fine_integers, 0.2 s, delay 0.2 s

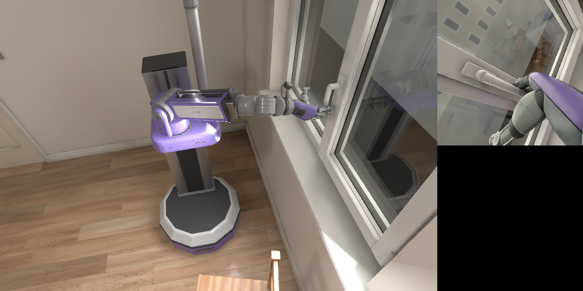R 310 590 1297, -64 76 -8, 73 58 -36, 93, tips 15 -10 122, 22 104 119, 4 106 123, -11 113 116, -28 102 98. Camera 1079 146 1944, -69 4 -72, 15 99 -9
30982,58973,129699,-9705,-13573,-3741,9310,1496,-987,12199,2167,10426,11876,432,10552,12250,-1148,11288,11614,-2815,10173,9826

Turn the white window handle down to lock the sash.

30843,59035,129576,-9629,-13988,-3937,9304,1481,-970,12204,2138,10308,11883,428,10463,12273,-1220,7276,12400,-2838,10148,9844
